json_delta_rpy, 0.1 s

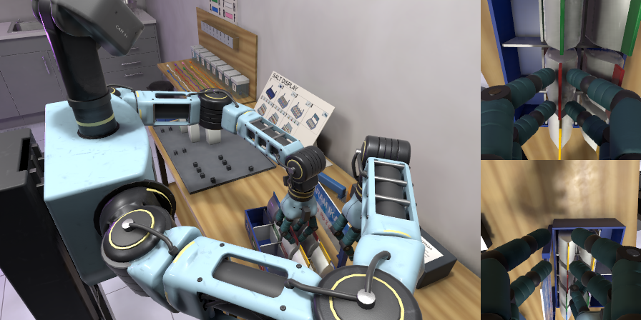R 464 -257 243, 0 1 -100, -98 22 0, 18, tips 18 -17 131, 19 17 131, -19 17 131, -19 -17 131. L 433 -94 134, -2 1 -100, 98 -21 -2, 9, tips 19 13 131, 19 -13 131, -19 -13 131, -19 12 131. Base. Camera 62 -552 768, 35 74 -57, 90 -44 -1

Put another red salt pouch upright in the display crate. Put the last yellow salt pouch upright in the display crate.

{"right": {"position": {"x": 0.8, "y": 9.3, "z": 5.9}, "rotation": {"roll": 0.0, "pitch": 0.0, "yaw": -2.1}}, "left": {"position": {"x": -0.1, "y": 6.7, "z": 11.1}, "rotation": {"roll": 0.0, "pitch": 0.0, "yaw": 0.3}, "grip": 0.17, "index": {"index_x": 0.0, "index_y": 1.2, "index_z": -0.4}, "middle": {"middle_x": 0.0, "middle_y": 1.2, "middle_z": -0.1}}}
